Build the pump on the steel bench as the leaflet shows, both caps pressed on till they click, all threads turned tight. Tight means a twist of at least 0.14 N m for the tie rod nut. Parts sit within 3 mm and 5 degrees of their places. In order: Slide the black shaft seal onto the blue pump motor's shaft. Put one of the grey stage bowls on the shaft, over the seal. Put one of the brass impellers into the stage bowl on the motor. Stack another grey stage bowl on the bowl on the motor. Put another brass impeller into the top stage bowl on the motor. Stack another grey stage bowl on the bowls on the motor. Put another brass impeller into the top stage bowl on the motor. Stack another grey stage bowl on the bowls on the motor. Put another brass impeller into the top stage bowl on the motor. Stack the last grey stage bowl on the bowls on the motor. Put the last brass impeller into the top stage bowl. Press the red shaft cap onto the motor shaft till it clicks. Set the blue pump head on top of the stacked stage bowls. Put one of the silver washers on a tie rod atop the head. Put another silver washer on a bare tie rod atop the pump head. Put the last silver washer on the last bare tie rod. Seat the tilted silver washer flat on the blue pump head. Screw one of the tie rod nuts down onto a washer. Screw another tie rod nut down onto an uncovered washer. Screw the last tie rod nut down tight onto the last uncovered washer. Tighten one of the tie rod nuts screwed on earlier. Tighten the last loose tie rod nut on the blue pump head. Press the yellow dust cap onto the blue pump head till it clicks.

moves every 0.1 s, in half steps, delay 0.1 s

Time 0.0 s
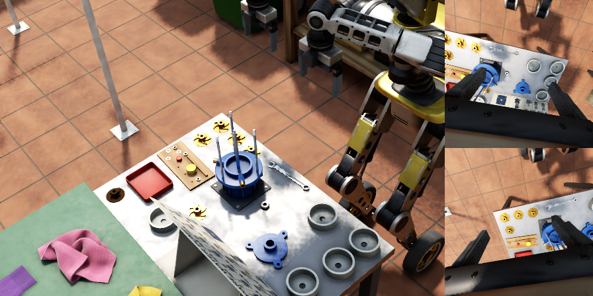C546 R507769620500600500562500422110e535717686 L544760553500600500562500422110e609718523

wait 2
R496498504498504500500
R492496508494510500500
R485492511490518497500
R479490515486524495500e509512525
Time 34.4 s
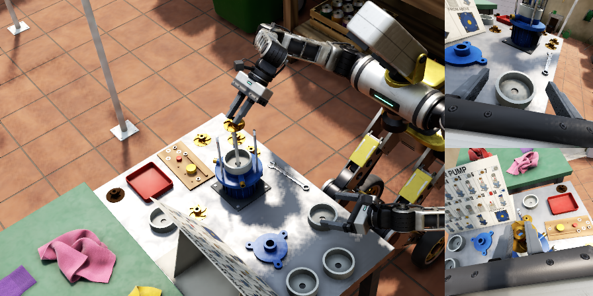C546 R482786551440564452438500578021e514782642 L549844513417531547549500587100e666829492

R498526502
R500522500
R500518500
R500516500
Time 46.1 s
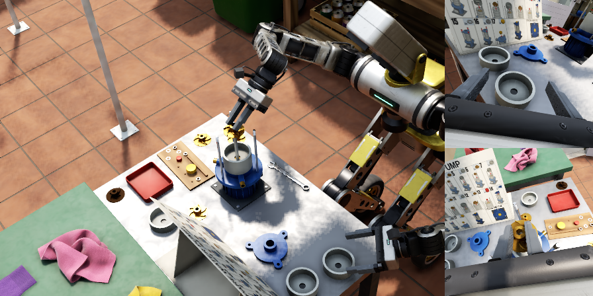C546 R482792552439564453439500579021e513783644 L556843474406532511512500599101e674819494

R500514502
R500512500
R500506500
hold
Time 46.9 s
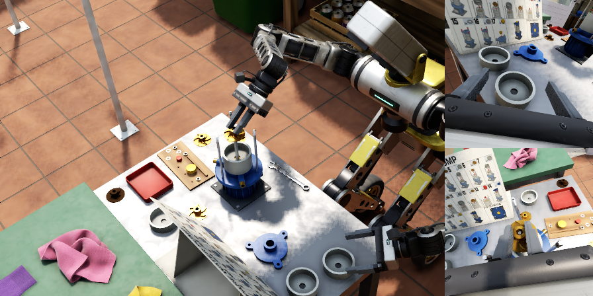C546 R482796552439564453439500579021e512785645 L555844474406532511512500599101e674820494

R500562500 L482540503
R500572500 L484534503
R500570500e491522510 L490522501500500500495
R500556500
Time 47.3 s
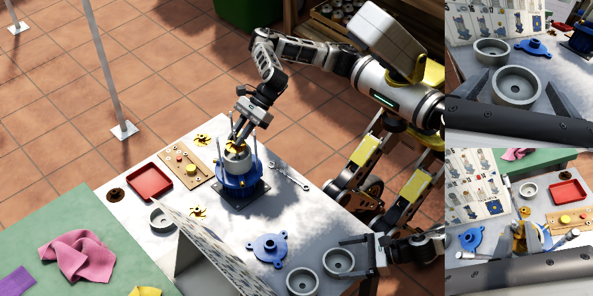C546 R482810552439564453439500579021e509791647 L551852475406532511512500599101e670823493

R500540500 L500502500500498500495
R500528500 L500500500
R500518500500500500510 L500500500500500500495
R500508500500500500508
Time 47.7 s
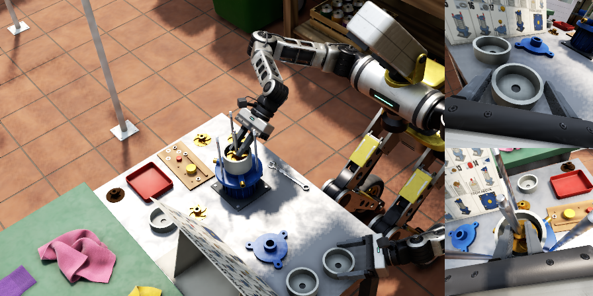C546 R482819552439564453439500579021e508794648 L551854475406532511511500599091e669823492

L500498500500500500495
L500484500
R500502502 L500462500500500500495
R508492506 L498434500
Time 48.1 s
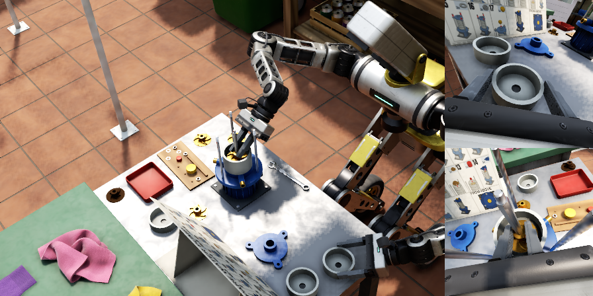C546 R482820552439564453439500579021e508794649 L551852475406533511511500599087e669823492

R515476513e502494504 L498410502e502460500
R527464522e505482514 L493396510500502500500
R538464530e509476521 L487392515
R554466541e510478529 L483394521500504500500
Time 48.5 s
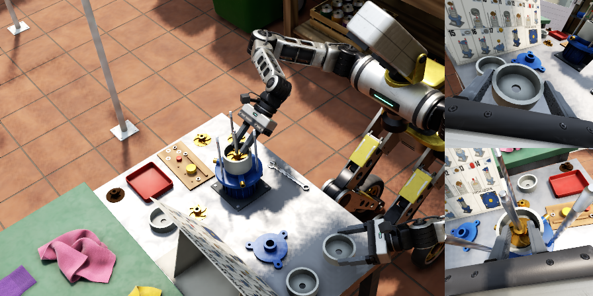C546 R485816554439564453439500579029e508793650 L550834476406532511512500599087e670815492

R563470552 L481392525
R559474558 L478392527500502500500
R545482559500498498511 L478392527500502500500
R520492563500492498500 L474394529500504502500
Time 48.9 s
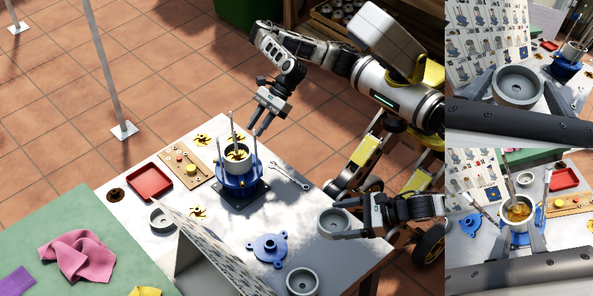C546 R498809565439564453439500579029e510789658 L546811481406533513514500599087e665807492

R496502570502488500500 L472398534500504502500
R473516577502486500500 L465404542500506500500e455446507
R459526578500484500500 L459408548500506500500
R450540573500484500500 L451418557500506500500
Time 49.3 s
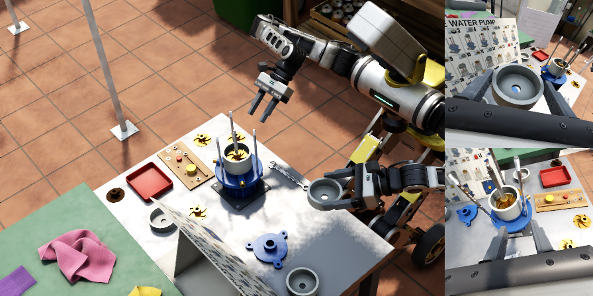C546 R498809580443564448433500574040e512795675 L540789488407533517518500598087e656797493

R444552563500484500500 L444430565500508502500
R447562555500484498500 L438442570500508502500
R451570551500486498500 L433450576500508502500
R461580546500488500500 L431462580500510500500
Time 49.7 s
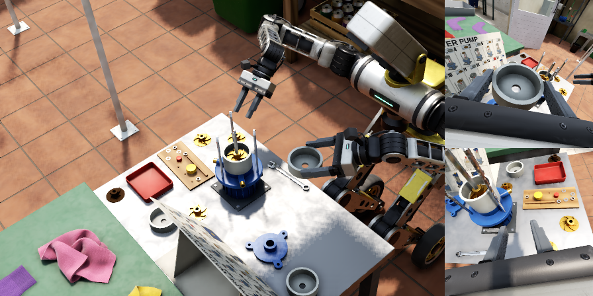C546 R487820594450564442424500565040e519809694 L528773502408532522523500597087e643787496

R474586541500490502500 L429474580500510500500
R484586535500492500500 L429486582500508502500e430472534
R490578531500492500500 L427496584500508502500e432478536
R495558522500494500500 L427506584500508500500e430488538
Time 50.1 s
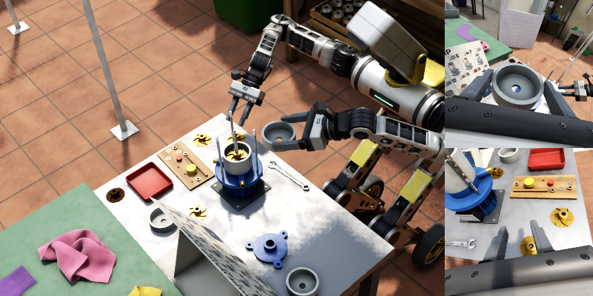C546 R480838603455564438419500559040e527816705 L512767520410533528530500595087e627780503

R497538514500496500500 L429518582500508500500e430496538
R498518506 L431530580500508502500e434504536
L433538576500508502500e438510536
L438546570500506500500
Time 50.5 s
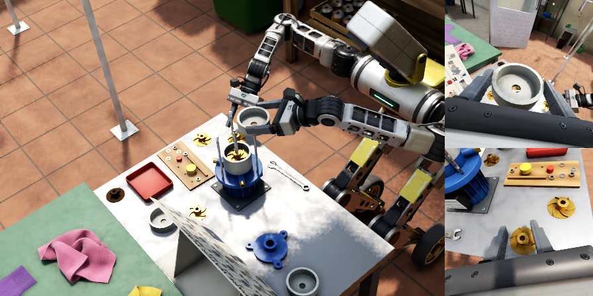C546 R480847606457564436417500556040e531818708 L499769536412533533535500594087e612779511

L444546563500504500500
L459538546
L474524529500502502500
L489510513
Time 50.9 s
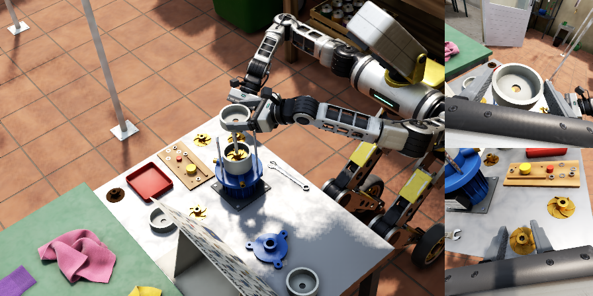C546 R479847607457564436417500556040e531818708 L485780551413533537539500592087e601782519

hold
hold
hold
L502514496
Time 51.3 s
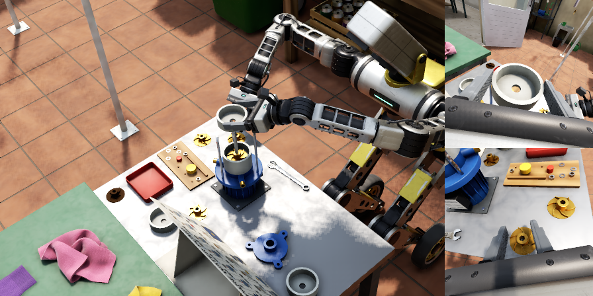C546 R480847606457564436417500556040e531818708 L483781553413532538540501592087e599783519

L502528496
L502536496
L502536498500500498500
L500536498
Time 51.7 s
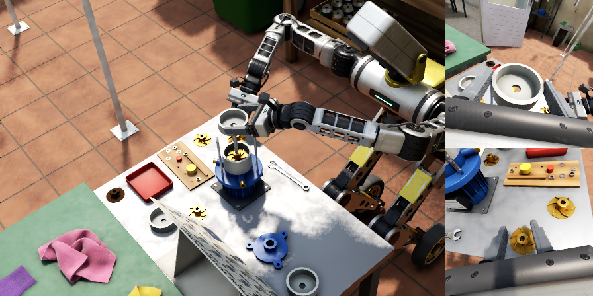C546 R480847606457564436417500556040e531818708 L484786553413532538540501592087e600784517

L500538500
L500550500
L500562500
L500568500
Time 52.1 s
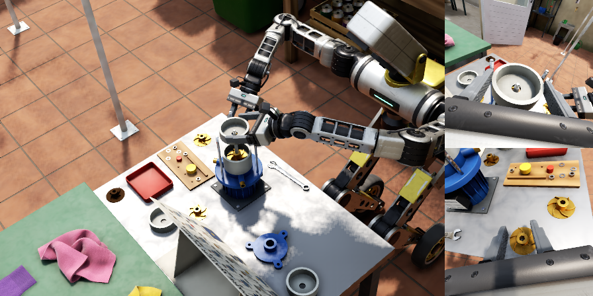C546 R480847606457564436417500556040e531818708 L484795552413533538540500592087e600787515

L500566500
L500550500
L500534500
L500522500
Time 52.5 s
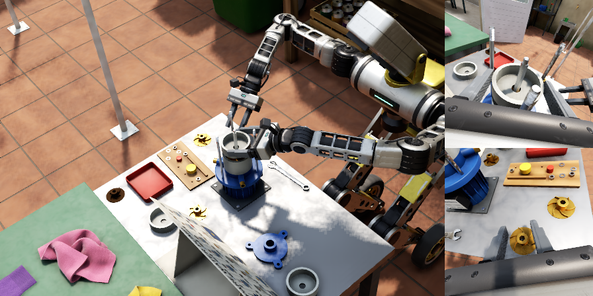C546 R480847606457564436417500556040e531818708 L484809552413533538540500592087e600792512

L500518500
hold
hold
R502512500500502500500 L500502500500500500510
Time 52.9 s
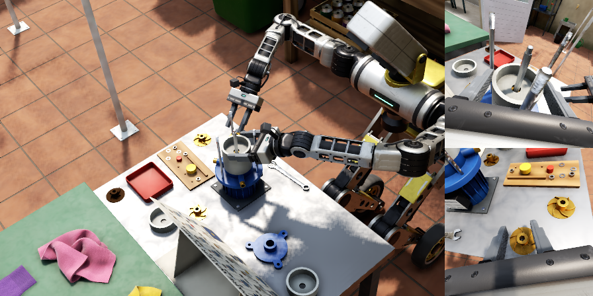C546 R480847606457564436417500556040e531818708 L484812553413532538540500592087e600793512

R502526500500504500500 L500500500500500500509
R502534502500504500500
R502532502500504500500 L502496498
R502528500 L516498493
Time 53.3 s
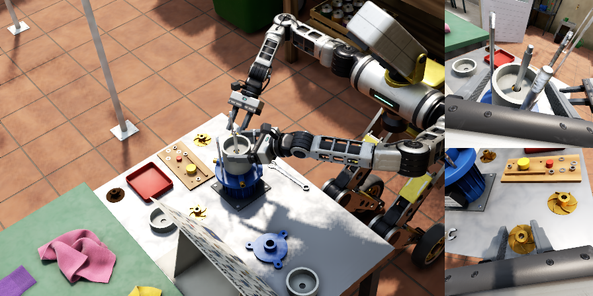C546 R480852607456564437418500558040e531818708 L484812553413532538540500592096e600793512

R502520500500500500460 L535498484
R500510500500500500500 L560494473
L580494465
L591496453
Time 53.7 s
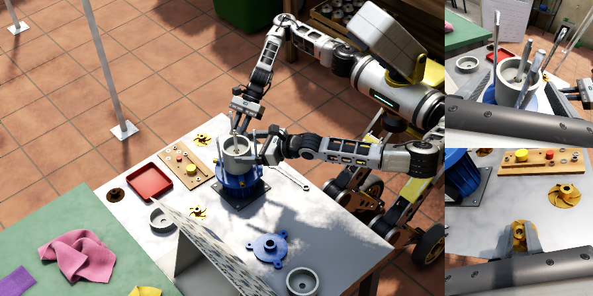C546 R480856607455564438419500559021e531818708 L491812549413532538540500592096e608791507

L591502445500502498504
L578512432
R500498500 L561524419500502500500
R500484500 L547534409
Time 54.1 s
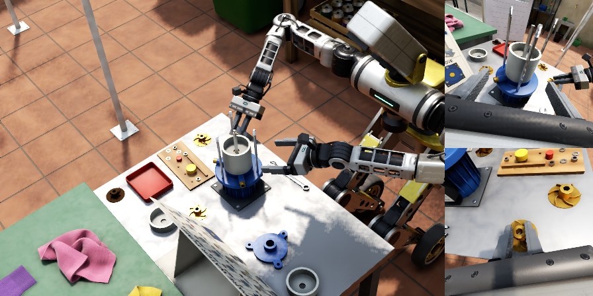C546 R480856607455564438419500559021e531818708 L510812537413532538540500592100e627793497

R500462500 L540540402500500500500e550566475
R500432500 L534542400500494500500
R500410502 L530542400500486500500
R500396508 L524546397500478500500
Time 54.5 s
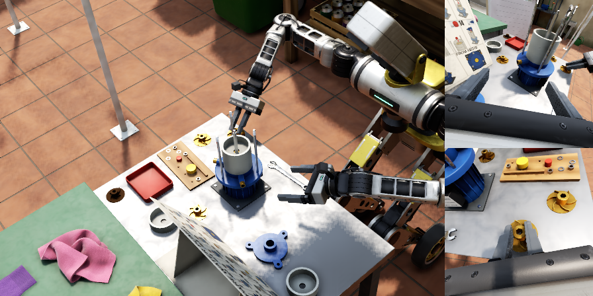C546 R480848607455564438419500559021e531818708 L519820516413532537539500592100e639807491

R497392512500502500500 L522550395500472500500
R497390518 L520550395500468502500
R497390520500502500500 L518548393500468502500
R497390522 L518546395500472500500
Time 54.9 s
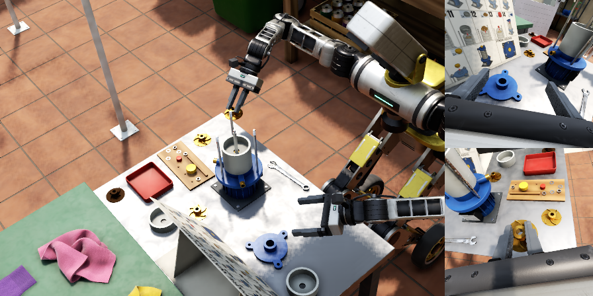C546 R480825610455564438420500559021e529816706 L524830494407531519520500598100e647813489

R497392518500504502500e479470475 L518544395502478500500
R496390508e474458466 L516540399500484502500
R496390494500506500500e469448456 L513538409500488500500
R496396474500508500500e465438442 L510528432500492500500
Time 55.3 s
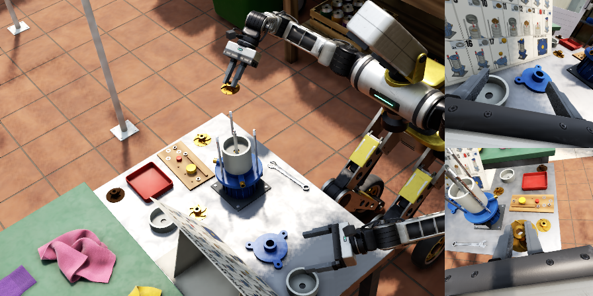C546 R479804613453564439421500561021e524810701 L527839474405531504504500600100e649819489

R497404454500510500500 L507514456500494500500
R498416434500510502500 L503508478
R497428420500510502500 L500502492
R499444408500512500500
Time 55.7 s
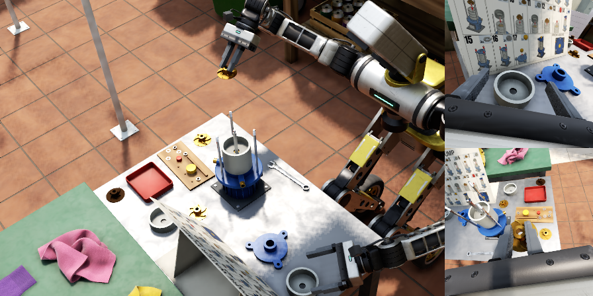C546 R478780604450565443425500566021e517795686 L529844460405531499499500600100e648823489

R502458400498512500500
R504478396498512502500e499452416
R506500394500510502500e503462420
R510520396500508502500
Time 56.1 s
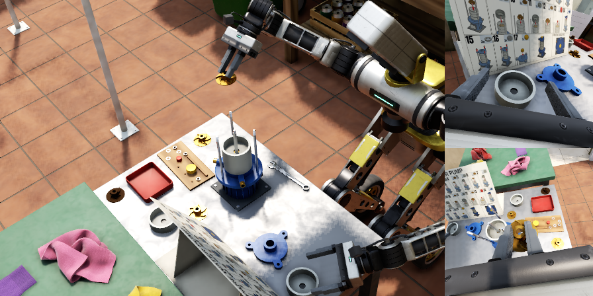C546 R479771583445565447431500572021e515783666 L529844460405531498498500600100e648823489

R512538401498508500500
R511548409498508500500
R513548419500506500500
R512536441500504500500
